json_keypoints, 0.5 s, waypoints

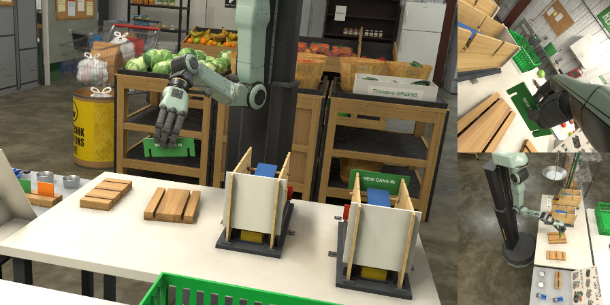R 502 -24 205, 28 -12 -95, 83 53 18, 0, tips 22 56 146, 28 75 148, 4 71 152, -16 78 145. Base. Camera 1723 783 624, -86 -43 -29, -46 88 7
{"arm": {"points": [468.5, -9.9, 319.8, 493.2, -29.2, 203.5, 509.8, -18.7, 207.0], "thumb": [21.9, 55.6, 145.7], "index": [28.0, 75.5, 148.2], "middle": [4.3, 71.1, 152.3], "ring": [-15.7, 77.9, 145.3]}, "base": [0.0, 0.0, 0.000]}

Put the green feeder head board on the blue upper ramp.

{"arm": {"points": [419.4, 174.4, 382.0, 441.1, 152.1, 265.7, 458.4, 161.6, 268.8], "thumb": [26.9, 86.1, 127.9], "index": [27.0, 57.5, 141.5], "middle": [5.2, 60.1, 147.8], "ring": [-15.8, 77.8, 145.3]}}
